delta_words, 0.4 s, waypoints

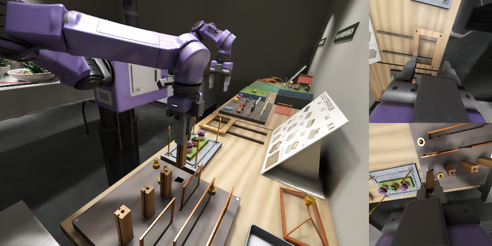R 12 234 395, 0 100 0, -53 0 -85, 21. L 183 185 827, 0 100 0, -85 0 53, 67. Base. Camera 392, 3 43 90, 100 -7 0

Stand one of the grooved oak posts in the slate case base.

R right 49 up 85 away 74 tipaway 0 close 21 L right 0 tipaway 0 B500500499
